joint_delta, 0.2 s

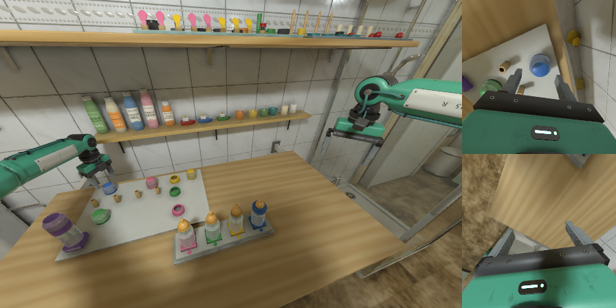R joints 131 54 -122 96 -67 91 -116, 581 -362 1168, 0 0 -100, 47 88 0, 110. L joints 90 57 -101 52 97 -82 -108, 674 623 943, 0 0 -100, 97 -22 0, 71. Torso joints 648. Base. Camera 145 3 1459, 83 2 -55, 3 -100 0

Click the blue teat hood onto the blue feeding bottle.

L496492501479499499494500 B500500500
